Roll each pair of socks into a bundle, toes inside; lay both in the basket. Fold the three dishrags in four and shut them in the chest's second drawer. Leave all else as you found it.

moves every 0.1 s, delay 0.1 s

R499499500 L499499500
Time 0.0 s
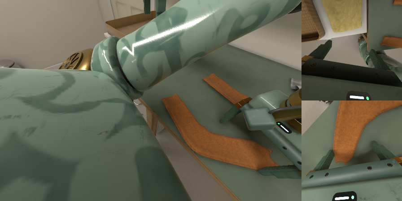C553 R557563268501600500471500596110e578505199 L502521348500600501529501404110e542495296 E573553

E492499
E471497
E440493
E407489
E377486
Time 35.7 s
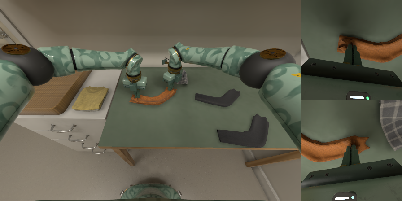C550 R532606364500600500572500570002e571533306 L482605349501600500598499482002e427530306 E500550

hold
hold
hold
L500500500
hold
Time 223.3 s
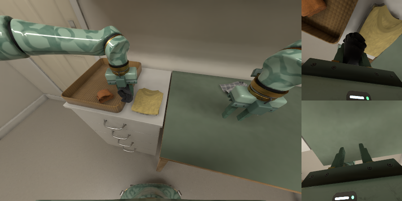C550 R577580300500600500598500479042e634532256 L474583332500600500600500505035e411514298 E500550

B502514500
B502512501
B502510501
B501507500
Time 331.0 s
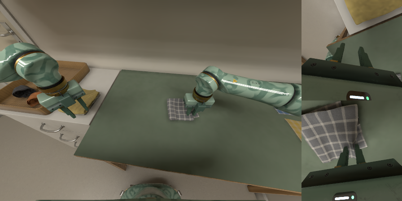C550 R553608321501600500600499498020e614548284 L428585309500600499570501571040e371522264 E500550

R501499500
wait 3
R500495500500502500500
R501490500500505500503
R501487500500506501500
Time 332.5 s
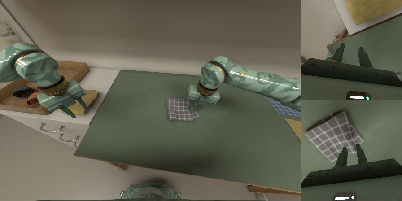C550 R554600322499600500595501469026e615546283 L428585309500600499570501571040e371522264 E500550

R503499503499518500500
R503498503500518500500
R503498502500518499504
R503498503500518499500
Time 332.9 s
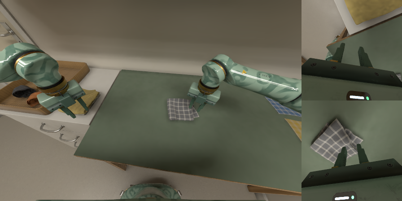C550 R556599324499600500584500445030e615547283 L428585309500600499570501571040e371522264 E500550

R502499503500518500500
R503499503500518500500
R503499502500518500504
R503498503500518500500
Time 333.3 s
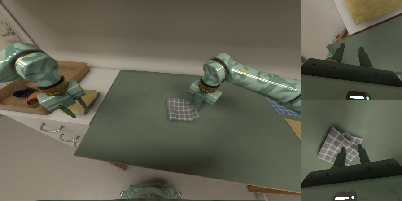C550 R557599325500600500566500425034e615548283 L428585309500600499570501571040e371522264 E500550

R503498503500517500500
R503498503500517500500
R502499502500518500503
R503499502500518500500
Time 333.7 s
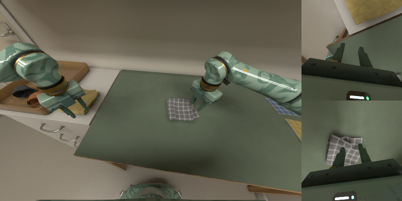C550 R558598326499600500545500411038e615549283 L428585309500600499570501571040e371522264 E500550

R503498503500518500500
R503498503500518500500
R502499503500518500504
R503499503500518500500
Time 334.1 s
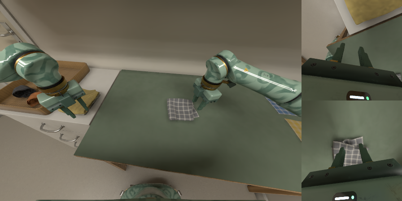C550 R559598328499600500520500402041e615551282 L428585309500600499570501571040e371522264 E500550

R503498503499517500500
R502499501499510500500
R500499500500503500500
hold
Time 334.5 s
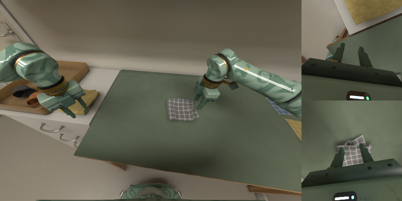C550 R560598329499600499498499400045e615551282 L428585309500600499570501571040e371522264 E500550

hold
R498506502500500499503
R496512505500500499505
R495515506
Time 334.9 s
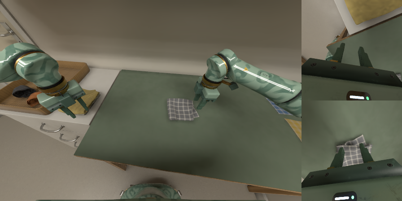C550 R560598329500600500497500400045e614552283 L428585309500600499570501571040e371522264 E500550

R496514505501500500500
R498512503
R499512501
R500512500
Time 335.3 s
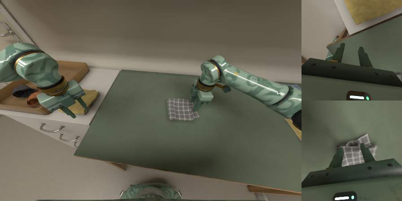C550 R558604331500600500498500400050e612555284 L428585309500600499570501571040e371522264 E500550

R500510499
R500506499
hold
hold
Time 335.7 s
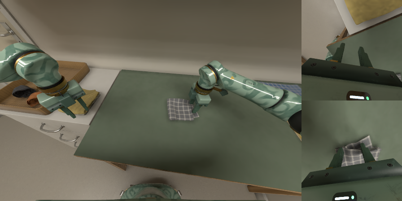C550 R558609331500600500497500400050e612557283 L428585309500600499570501571040e371522264 E500550

hold
R500500500
R500502500
R500503499
R500503499
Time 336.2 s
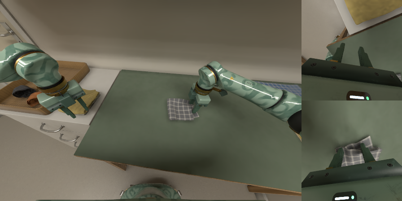C550 R558609332500600500497500400050e612557283 L428585309500600499570501571040e371522264 E500550

R500503499
R500504500
hold
R500503499
hold
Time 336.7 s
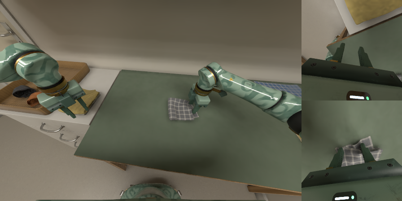C550 R558610332500600501497501400050e612558283 L428585309500600499570501571040e371522264 E500550

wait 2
R500504499
R500504499499500500494
R500503499
R500503499
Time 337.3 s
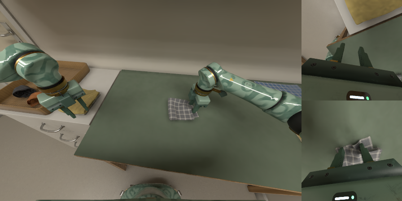C550 R558610332500600501497501400044e612558283 L428585309500600499570501571040e371522264 E500550

hold
R500504499499500500495
hold
R500503498
hold
R500503498499500500495
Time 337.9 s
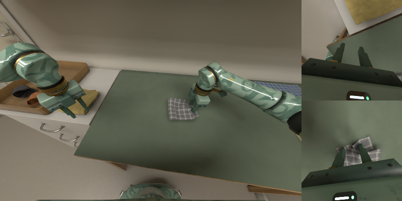C550 R558610332500600501497501400039e612558283 L428585309500600499570501571040e371522264 E500550

R500504498
hold
R500503498
R500503498498500500494
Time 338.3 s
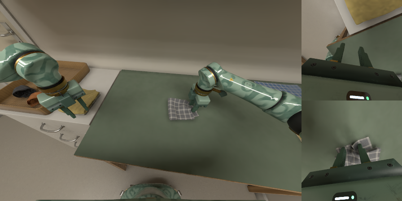C550 R558610332500600502497502400035e612558283 L428585309500600499570501571040e371522264 E500550

hold
R500504498
hold
R500504497499500500495
hold
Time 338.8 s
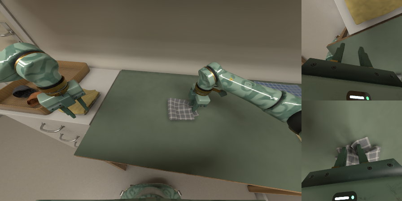C550 R558610332500600501497501400029e612558283 L428585309500600499570501571040e371522264 E500550

R500503497
hold
R500504498499500500494
hold
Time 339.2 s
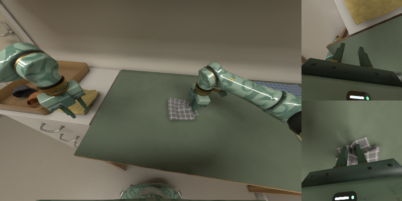C550 R558610332500600501497501400019e612558283 L428585309500600499570501571040e371522264 E500550

hold
hold
R500503497498500499495
hold
hold
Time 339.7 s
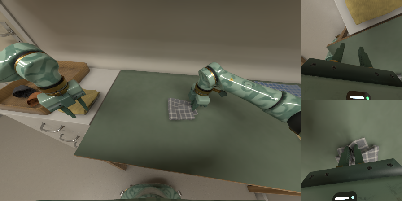C550 R558610332500600501497501400015e612558283 L428585309500600499570501571040e371522264 E500550

R500504498
R500504498499499500495
hold
hold
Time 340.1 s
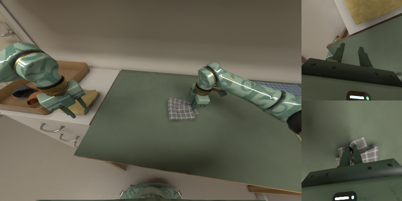C550 R558610332501600501497501400011e611558283 L428585309500600499570501571040e371522264 E500550

R500503497
R500503497499500500496
hold
R500504498499500500503
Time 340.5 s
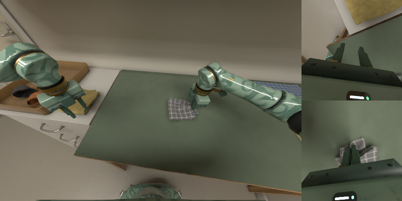C550 R558610332501600501498501400005e612558283 L428585309500600499570501571040e371522264 E500550

hold
R500503498499500500495
hold
R500504499
hold
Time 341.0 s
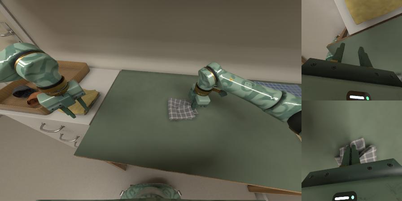C550 R558610332500600501498501400003e612558283 L428585309500600499570501571040e371522264 E500550

R500503499
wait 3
R499499499
R498494499499500500500
R496489499
R496487499
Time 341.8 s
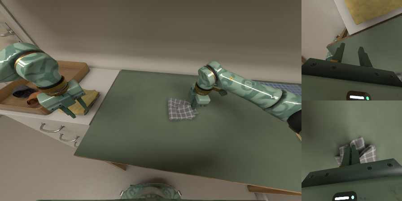C550 R558609331500600500498500400003e611557283 L428585309500600499570501571040e371522264 E500550

R497487499499500501500
R497488499
R498492500
hold
